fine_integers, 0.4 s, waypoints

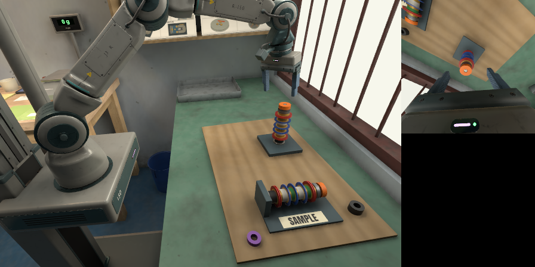R 700 158 250, 14 4 -99, -64 77 -6, 89. Base. Camera 414 -494 521, 1 84 -54, 100 -6 -7
70006,15823,24981,-10219,28123,-181,8885,0,0,0

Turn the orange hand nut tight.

64928,14615,26481,-9330,25610,-678,10985,2,1,-1
